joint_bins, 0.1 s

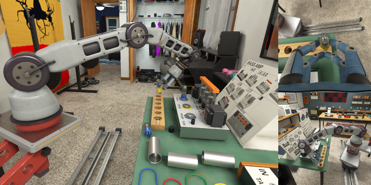R joints 33 69 42 20 102 -52, 878 -283 92, -25 57 -79, 95 32 -7, 22, tips 18 -19 146, 18 19 146, -18 5 142, -18 -5 142. Torso joints 385. Camera -29 -609 391, 83 44 -34, 47 -88 1

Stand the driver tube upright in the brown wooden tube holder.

129 134 120 132 134 125 14 128 128 128 128 128 128 128 128 128 128 128 128 128
